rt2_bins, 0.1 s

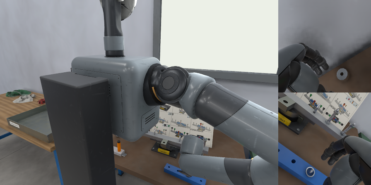R 270 -228 93, 0 -1 -100, 100 7 0, 60, tips 17 9 124, 27 85 125, 6 85 125, -13 40 67. L 702 397 63, 0 2 -100, -97 -25 -1, 47, tips 17 -15 123, 26 -79 125, 6 -78 125, -13 -40 67. Base. Camera -317 -371 648, 76 57 -31, 59 -81 -1

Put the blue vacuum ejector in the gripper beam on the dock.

0 130 132 122 128 128 128 96 128 128 128 128 128 128 128 128 128 128 128 128 128 128 128 128 128 128 128 128 128 128 128 128 128 128 128 128 128 128 128 128 128 128
